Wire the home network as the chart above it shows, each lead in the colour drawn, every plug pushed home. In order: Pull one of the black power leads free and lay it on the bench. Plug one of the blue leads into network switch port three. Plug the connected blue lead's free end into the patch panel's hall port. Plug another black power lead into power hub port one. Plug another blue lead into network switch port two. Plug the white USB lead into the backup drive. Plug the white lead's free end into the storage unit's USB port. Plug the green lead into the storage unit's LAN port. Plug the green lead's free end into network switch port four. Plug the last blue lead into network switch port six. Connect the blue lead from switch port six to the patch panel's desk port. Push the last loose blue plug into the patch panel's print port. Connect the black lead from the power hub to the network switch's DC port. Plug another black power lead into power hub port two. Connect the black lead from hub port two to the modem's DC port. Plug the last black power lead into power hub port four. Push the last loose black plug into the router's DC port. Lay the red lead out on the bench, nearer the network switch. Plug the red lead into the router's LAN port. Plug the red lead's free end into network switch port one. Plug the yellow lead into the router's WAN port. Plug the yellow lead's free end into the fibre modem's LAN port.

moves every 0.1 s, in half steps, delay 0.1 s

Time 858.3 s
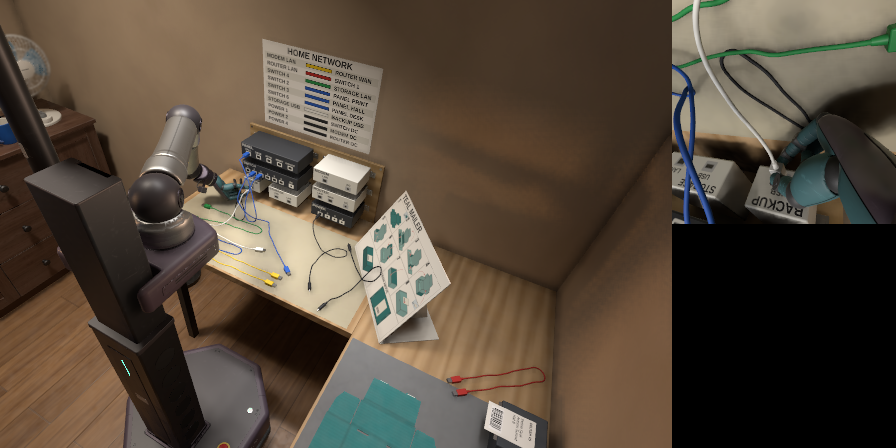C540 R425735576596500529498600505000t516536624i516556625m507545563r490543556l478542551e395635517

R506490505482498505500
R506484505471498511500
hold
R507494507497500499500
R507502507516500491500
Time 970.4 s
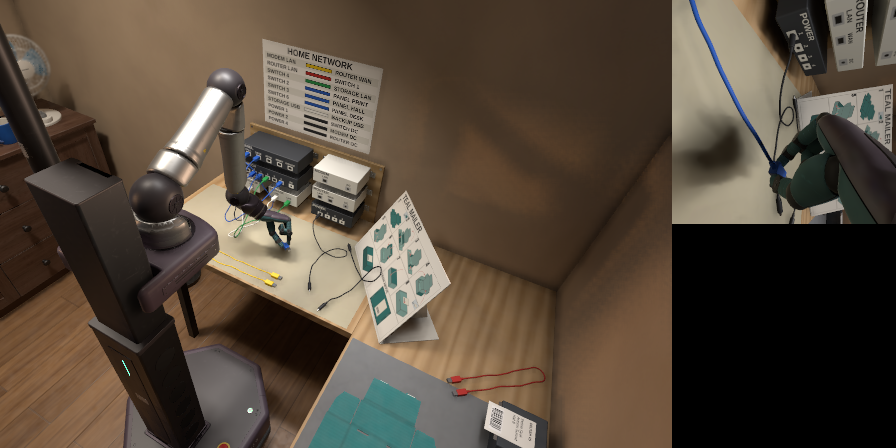C540 R473730498536581454579500562002t515534624i516559625m506545563r490543556l478542551e433597502

R507474539500450500500
R507474539500450500500
R507476539500450500500
R509476540500450500500
R509476540500450500500
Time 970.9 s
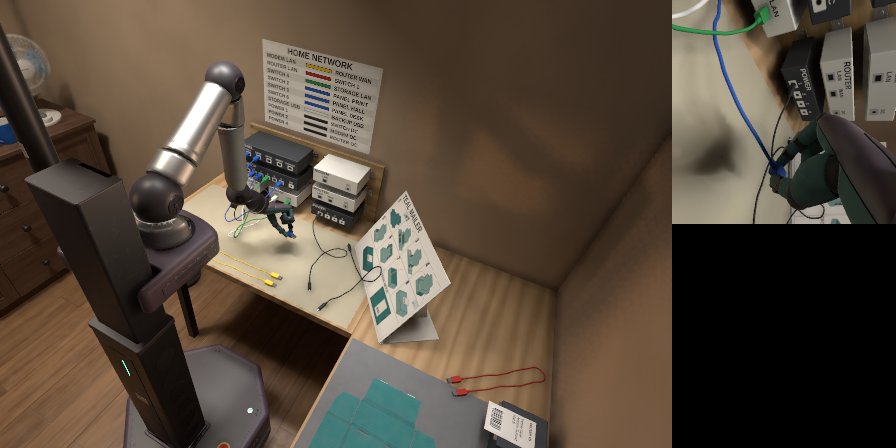C540 R475724507550581469552500585002t515534624i516559625m506545563r490543556l478542551e434592498

R509476540500450500500
R507476539501452502500
R507480531501460502500
R503486522501468502500e563488454
R501492516500476500500e614498419
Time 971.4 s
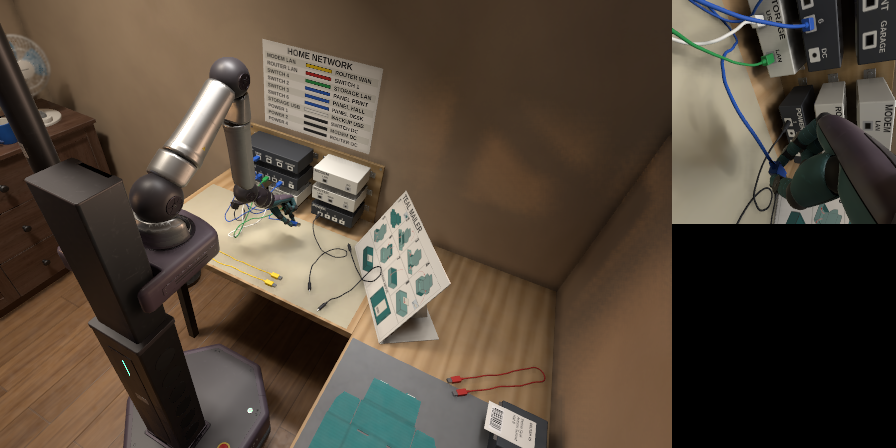C540 R477720516557581486522501597002t515534624i516559625m506545563r490543556l478542551e440588492

R499494513500478500500e663516377
R503490515500480500500e687540341
R503484518503478501500e689570313
R502482520503476501500e674600299
R503480522503474501500e640616305
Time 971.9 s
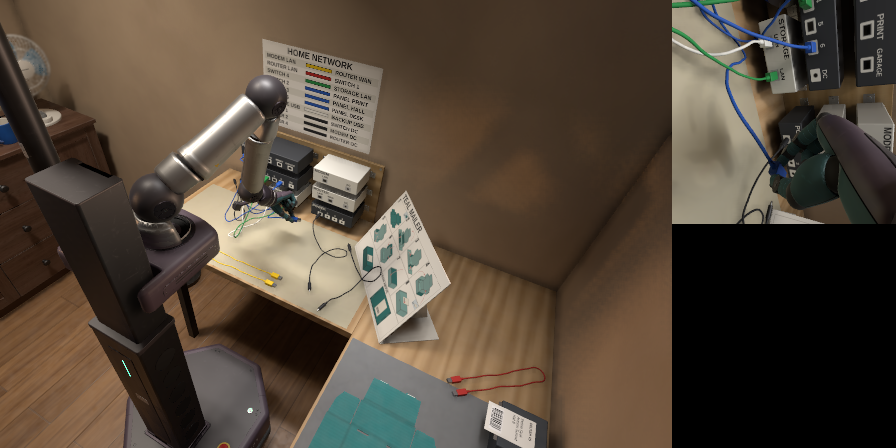C540 R476719519559581495507502600002t515534624i516559625m506545563r490543556l478542551e474597462

R503478525503472501500e601614330
R499474530503464501500e564594361
R495472535503458501500e538562393
R492470537502452499500e518528427
R487470538502450499500e506506452
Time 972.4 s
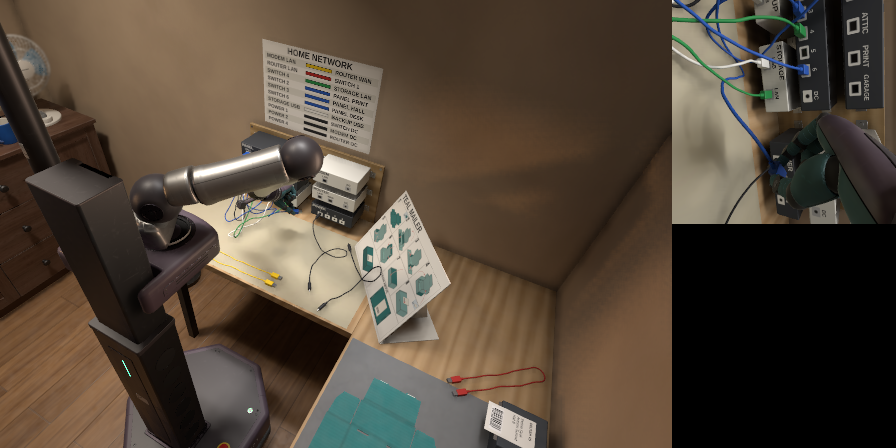C540 R476714526558581509484501599002t515534624i516559625m506545563r490543556l478542551e488613435

R482472537502448499500e500498466
R480472534501450502500e499498471
R477472533501450502500e498494480
R476472532501450502500e496488491
R474472533500450500500e491472508
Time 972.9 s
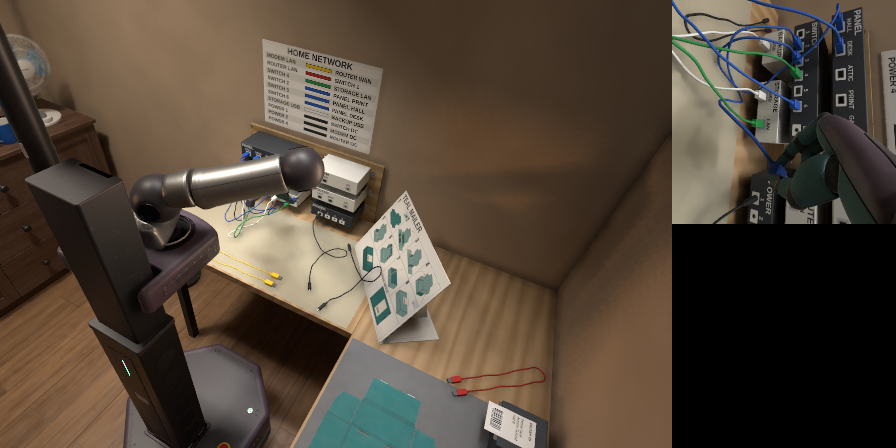C540 R473709534551581529450500587002t515534624i516559625m506545563r490543556l478542551e488612430

R474472533500450500500e484458526
R472472534500450500500
R474472533501450502500
R471470535501450502500e455420575
R467466540500452500500e446420586
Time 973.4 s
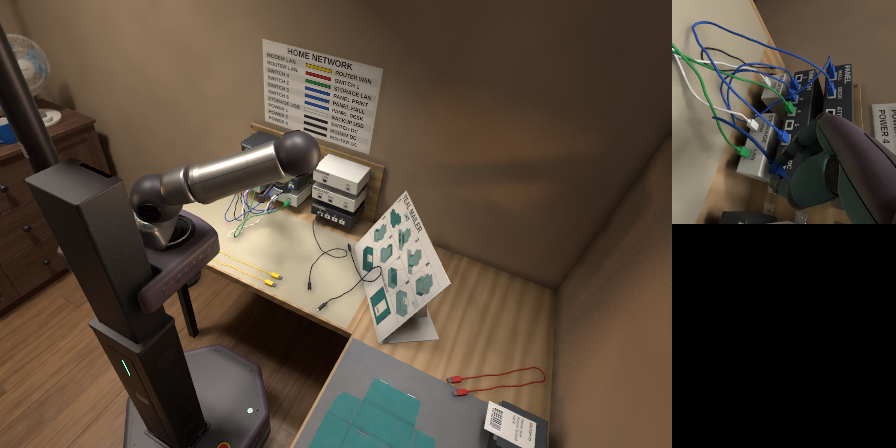C540 R467704542538581545423500564002t515534624i516559625m506545563r490543556l478542551e483601439

R458456556500460500500e440426593
R449448567500472500500e441440587
R447448568500484500500e448454573
R454456556e457466554
R471472535e474482533
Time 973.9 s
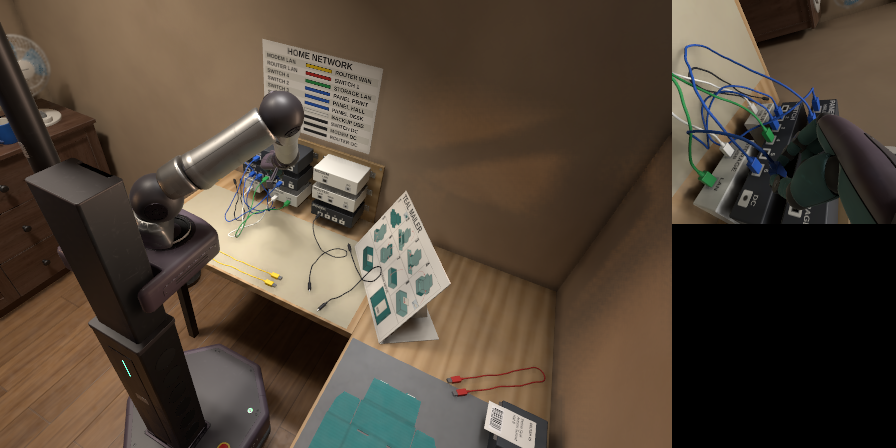C540 R458695554527581552411500545002t515534624i516559625m506545563r490543556l478542551e472589455

Re489492515
R495494503
hold
hold
hold
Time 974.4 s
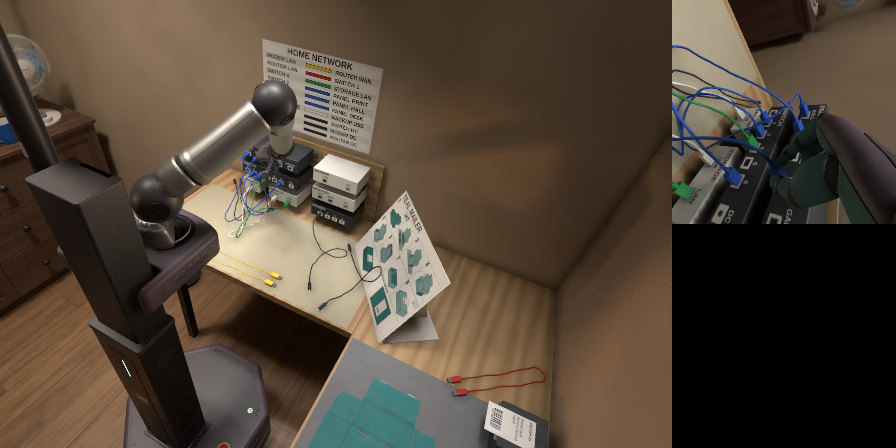C540 R455692557527581552411500545002t515534624i516559625m506545563r490543556l478542551e470588457

hold
R502500499501500504500t505526489i505475488
R503500501498500508500
R504500502498502511500
R504498502496502512500
R502498503
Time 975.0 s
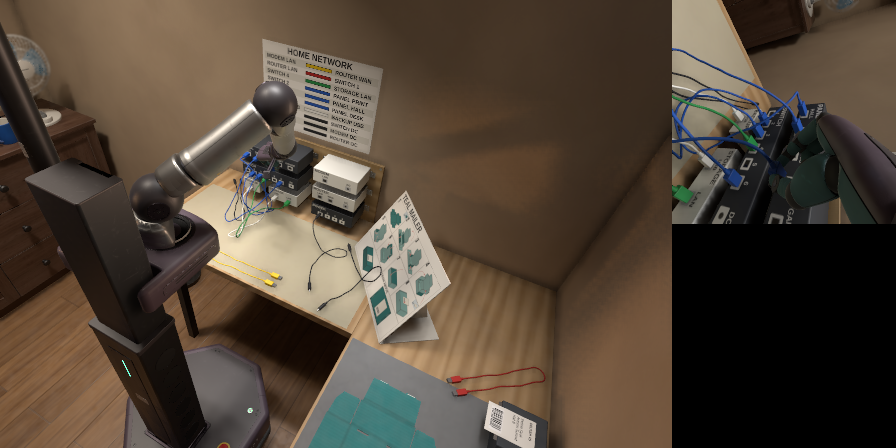C540 R456693558523583551411496545002t516534624i516559625m506545563r490543556l478542551e471588457

R505498504
R505498507
R503498508
hold
hold
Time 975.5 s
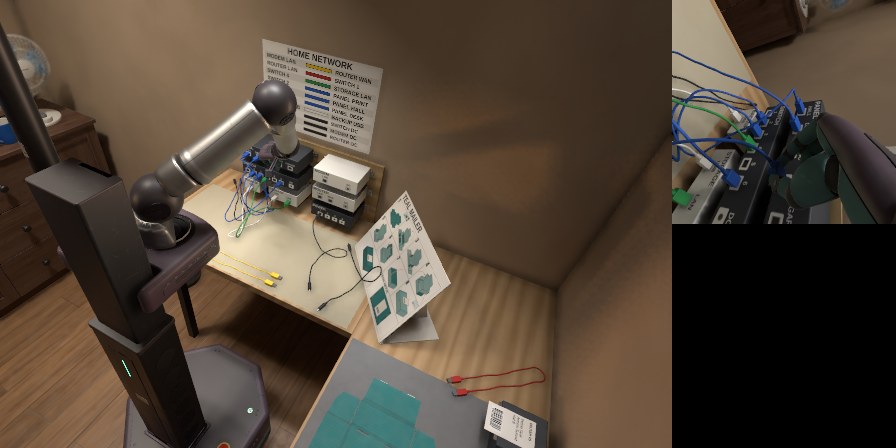C540 R456693559521584551411495546002t516534624i516559625m506545563r490543556l478542551e470588459

R502500499
Rt502526489
hold
hold
Rt504532485i507469484
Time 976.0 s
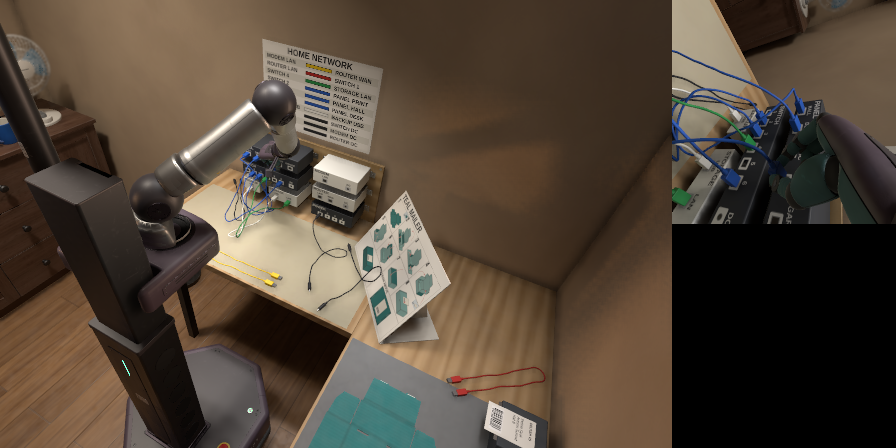C540 R457693559521584551411495546002t516534624i516559625m506545563r490543556l478542551e470588459

R502498499500498500500t504534483i507467482
R504498502500496500500
R505498504500494500500
R507498507500494500500
R508500509500494500500
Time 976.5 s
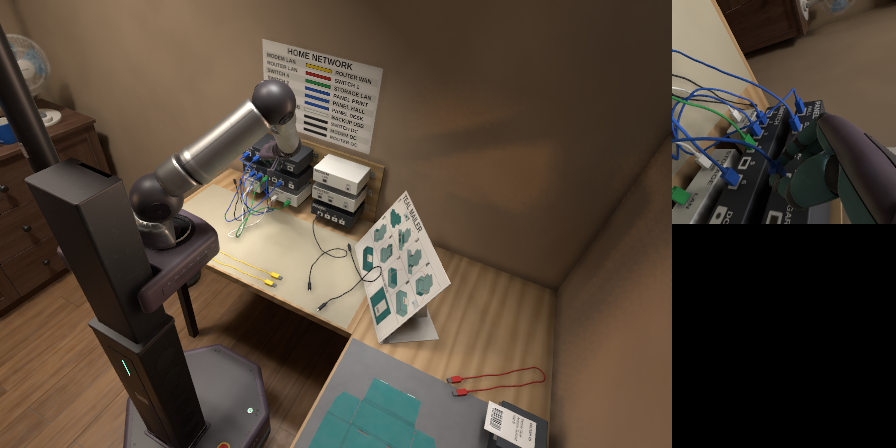C540 R457693560519584551410495543002t516535624i516559625m506545563r490543556l478542551e470588460

R510500510500494500500
R510500510500492500500
R510500510
R512498514502496499500
R510500515502498499500
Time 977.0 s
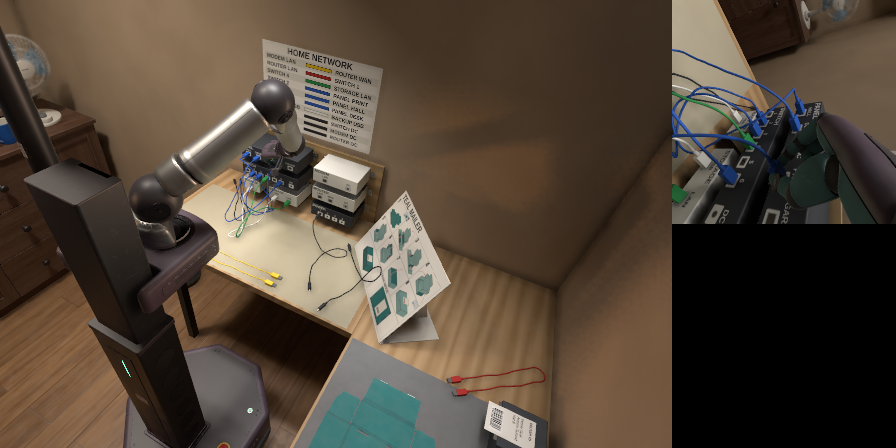C540 R458693561517584552408494539002t517535624i516559625m506545563r490543556l478542551e469589462

R511500516
R511500516
hold
Rt501532484i507466481
hold
